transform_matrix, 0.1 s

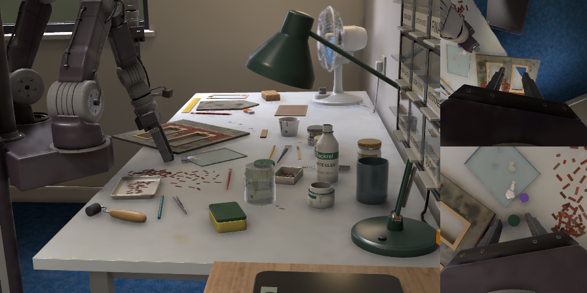R 382 -67 18, 28 -20 -94, -57 -82 0, 62. L 404 152 243, 0 -1 -100, 0 100 -1, 46. Camera -511 -1544 501, 57 78 -26, 80 -60 -4
right matrix: 0.770 -0.573 0.281 0.382 -0.538 -0.820 -0.198 -0.067 0.344 0.001 -0.939 0.018; gripper: 0.062
left matrix: -1.000 0.003 0.001 0.404 0.003 1.000 -0.006 0.152 -0.001 -0.006 -1.000 0.243; gripper: 0.046

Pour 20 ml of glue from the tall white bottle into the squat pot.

right matrix: 0.764 -0.580 0.283 0.383 -0.540 -0.815 -0.211 -0.070 0.353 0.008 -0.935 0.038
left matrix: -1.000 0.003 0.003 0.404 0.003 1.000 -0.006 0.152 -0.003 -0.006 -1.000 0.243
